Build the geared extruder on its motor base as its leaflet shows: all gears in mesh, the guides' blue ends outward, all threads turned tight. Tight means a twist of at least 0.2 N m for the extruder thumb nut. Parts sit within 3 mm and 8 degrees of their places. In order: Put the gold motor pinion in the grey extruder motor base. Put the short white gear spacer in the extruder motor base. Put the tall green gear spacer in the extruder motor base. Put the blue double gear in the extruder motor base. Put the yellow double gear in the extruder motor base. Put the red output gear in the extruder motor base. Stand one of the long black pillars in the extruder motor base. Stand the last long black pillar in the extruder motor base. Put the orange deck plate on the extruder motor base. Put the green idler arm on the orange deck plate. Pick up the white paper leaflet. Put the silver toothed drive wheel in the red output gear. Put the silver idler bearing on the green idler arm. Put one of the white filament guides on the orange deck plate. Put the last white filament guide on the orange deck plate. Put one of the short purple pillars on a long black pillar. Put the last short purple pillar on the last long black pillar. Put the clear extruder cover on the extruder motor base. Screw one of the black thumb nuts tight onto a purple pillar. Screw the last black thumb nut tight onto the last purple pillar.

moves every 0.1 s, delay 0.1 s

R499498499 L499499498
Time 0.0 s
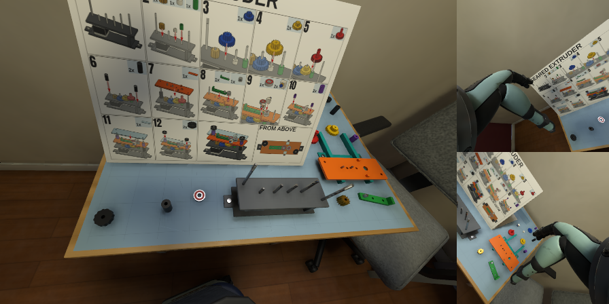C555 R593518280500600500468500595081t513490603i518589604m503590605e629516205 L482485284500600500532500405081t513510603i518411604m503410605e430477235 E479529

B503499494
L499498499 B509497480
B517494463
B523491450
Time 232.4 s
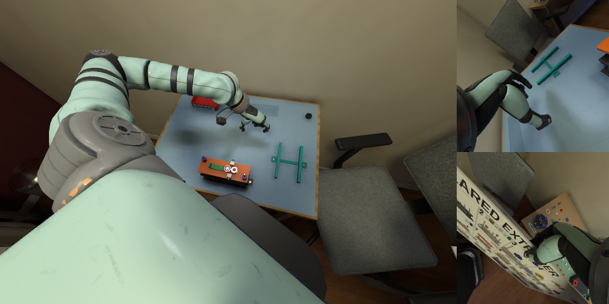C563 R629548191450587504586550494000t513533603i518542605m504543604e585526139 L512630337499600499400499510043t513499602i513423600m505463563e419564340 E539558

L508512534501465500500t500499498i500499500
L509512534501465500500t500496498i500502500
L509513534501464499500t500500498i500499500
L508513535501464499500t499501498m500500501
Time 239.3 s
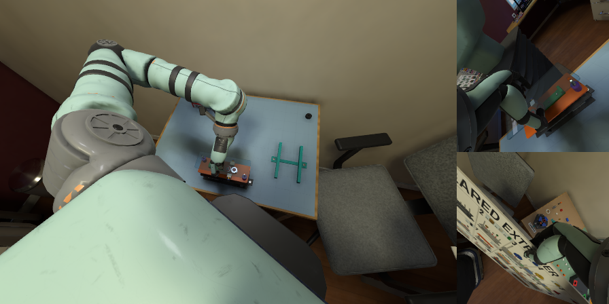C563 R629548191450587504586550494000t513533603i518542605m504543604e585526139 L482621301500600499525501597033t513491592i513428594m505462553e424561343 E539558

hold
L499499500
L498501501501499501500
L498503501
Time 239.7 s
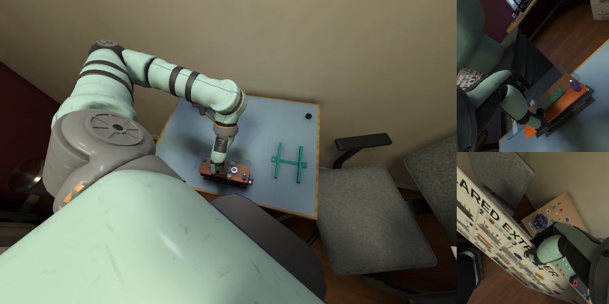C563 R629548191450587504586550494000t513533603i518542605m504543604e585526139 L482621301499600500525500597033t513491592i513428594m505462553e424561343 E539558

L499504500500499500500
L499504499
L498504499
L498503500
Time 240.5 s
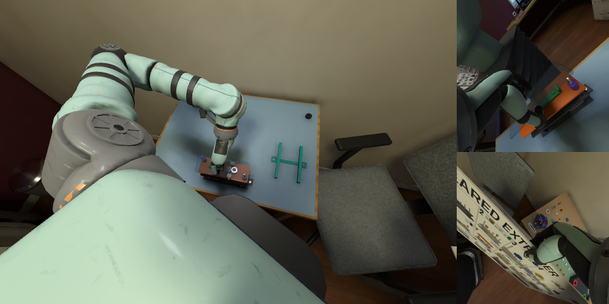C563 R629548191450587504586550494000t513533603i518542605m504543604e585526139 L482624301499600500524500597024t513486591i513435592m505463554e424563342 E539558

hold
hold
Lm500500501
L499498499502500499500t500505503i500495504
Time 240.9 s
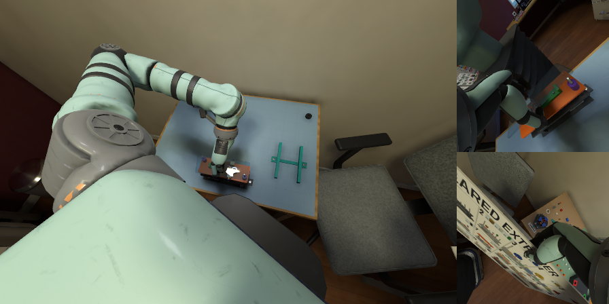C563 R629548191450587504586550494000t513533603i518542605m504543604e585526139 L482624301499600500524500597029t513489591i513433592m505463562e424563342 E539558

L499498498504499499500t500509508i500489510
L498497497505499499500t500510510i500489510
L498497496507499499500i500493507
L499497496508498498500
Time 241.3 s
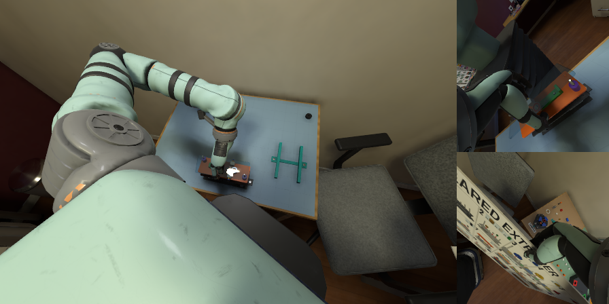C563 R629548191450587504586550494000t513533603i518542605m504543604e585526139 L482623300500600507523493597043t513498599i513421602m505464562e424562342 E539558

L499497497508498498500t499502502
L499498497507499499500
L499499495505501500500e502516497
L500498493504503500500t500501500e494561477
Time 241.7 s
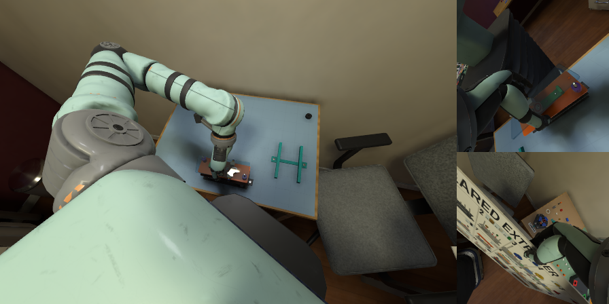C563 R629548191450587504586550494000t513533603i518542605m504543604e585526139 L482623299502598518521482596046t512500602i512420603m505464562e424562343 E539558

L499499499504499498500e486587455
L497500503503496498500e489567456
L497500502502497499500e498539471
Le503522483
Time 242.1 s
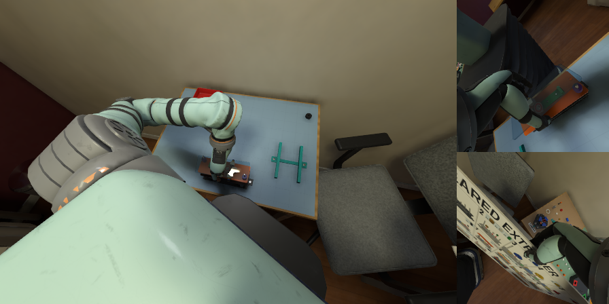C563 R629548191450587504586550494000t513533603i518542605m504543604e585526139 L482622299503597522519478596047t512501602i513421603m505464562e421589329 E539558

Le504514489
L497500500502501502500e505518485
L497501500503500501500e508528475
L500503500502499499500e507524476
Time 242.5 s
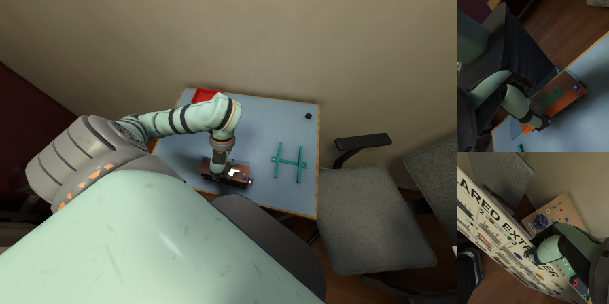C563 R629548191450587504586550494000t513533603i518542605m504543604e585526139 L482623299502597524520476595047t512501602i513421603m505464562e421599321 E539558

L501504500501500499500
L499503501
L499503501
L499503501
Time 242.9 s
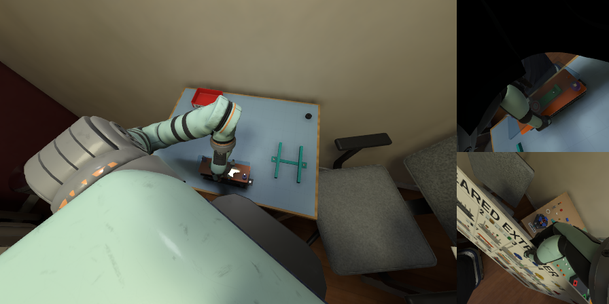C563 R629548191450587504586550494000t513533603i518542605m504543604e585526139 L483625300503597525519475595047t512501602i513421603m505464562e423605314 E539558

L498502500e497499499
Le498498501
L499499500
hold
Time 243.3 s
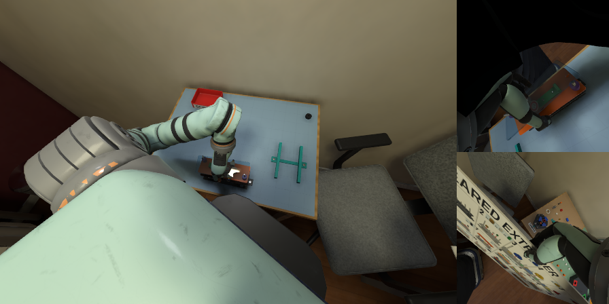C563 R629548191450587504586550494000t513533603i518542605m504543604e585526139 L482626300503597525519475595047t512501602i513421603m505464562e422605314 E539558

hold
hold
L498498500498500500500t500496495i500505494
L499497500496501500500t500495494
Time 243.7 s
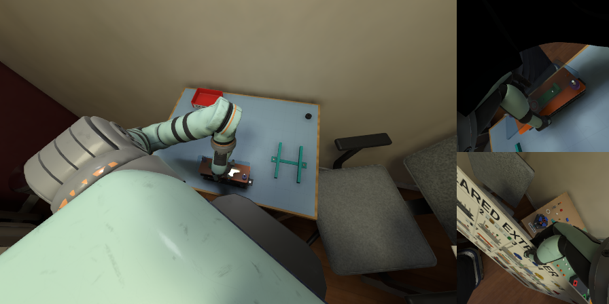C563 R629548191450587504586550494000t513533603i518542605m504543604e585526139 L482626300503597525519475595046t513501602i513421603m505464562e423605314 E539558

L499498500496501500500t500495494i500504494e500497505
Lt500495494i500504494e499497504
Lt500495494i500504494
Lt500495495i500502498
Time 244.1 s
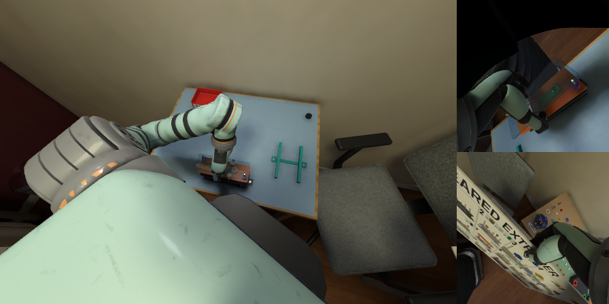C563 R629548191450587504586550494000t513533603i518542605m504543604e585526139 L483625300503598521520479596035t513494594i513429594m505464562e422604315 E539558

Lt500496497i500498502
Lt501495498
Lt500495499
L498500500t501495500
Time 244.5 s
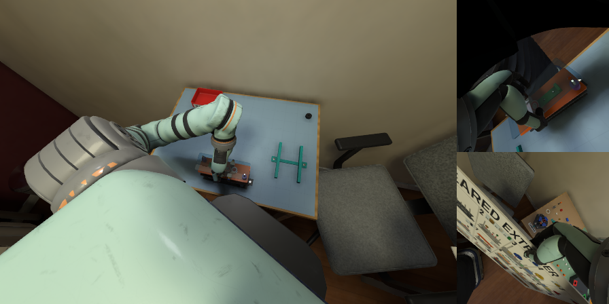C563 R629548191450587504586550494000t513533603i518542605m504543604e585526139 L482625300503598521520479596031t513489591i513427596m505464562e422604316 E539558

Lt500496500
Lt501497500
hold
Lt500498500
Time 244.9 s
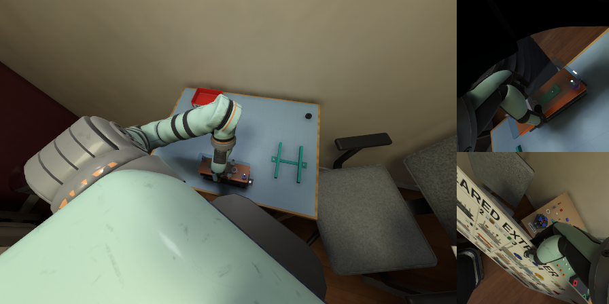C563 R629548191450587504586550494000t513533603i518542605m504543604e585526139 L482626300503598521520479596027t514484590i513427596m505464562e422604315 E539558

Lt500499500
Lt500501500
Li500504500
Lt500499499i501507499m500500498
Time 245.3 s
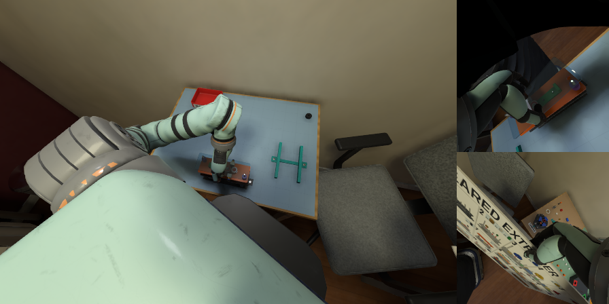C563 R629548191450587504586550494000t513533603i518542605m504543604e585526139 L482625300503598521520479596026t514484590i513427596m505464562e422604315 E539558

Lt500497499i501508499m500500497
Lt500499500i500502495m500500501
Li500500496m500500502
hold
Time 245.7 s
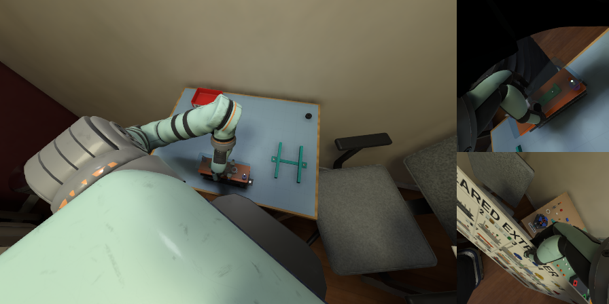C563 R629548191450587504586550494000t513533603i518542605m504543604e585526139 L482626300503598521520479596022t514483590i513433592m505464562e422604315 E539558

Li500504499
Lt500499500i500505500
Lt500498500
Li500505500
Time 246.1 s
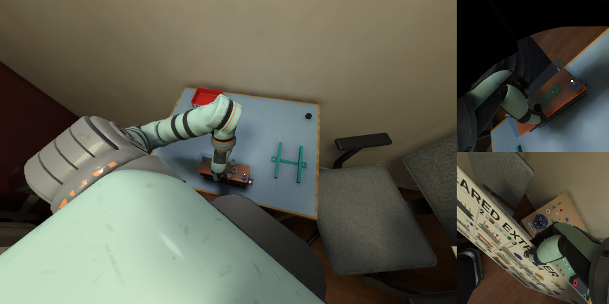C563 R629548191450587504586550494000t513533603i518542605m504543604e585526139 L482626300503598521520479596020t514483590i513436591m505463563e422604315 E539558

Li501505500
Li501505500
Lt501498500i501505500
Lt501498500i501505500
Lt501497500i501506499
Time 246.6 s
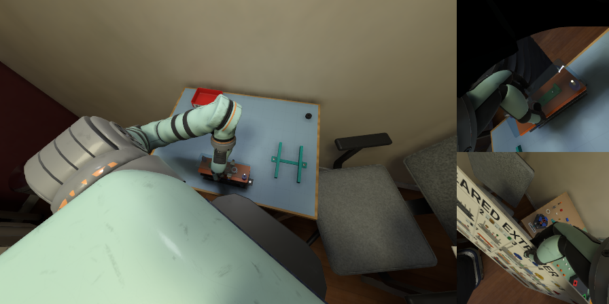C563 R629548191450587504586550494000t513533603i518542605m504543604e585526139 L482626300503598521520479596015t514480590i514441592m505463563e422604315 E539558

Lt500497500i500506499
Lt500497500i500502499
Lt500497500i500501499
hold
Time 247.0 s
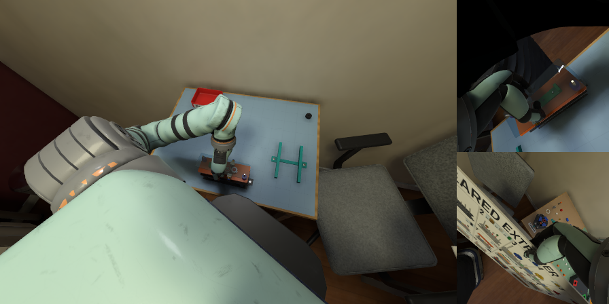C563 R629548191450587504586550494000t513533603i518542605m504543604e585526139 L482626300503598521520479596012t514477590i514443593m505464562e422604315 E539558

Lt500497500
hold
Lt500498500
Lt500498500
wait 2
Lt500499500
Lt500499500
Lt500499500
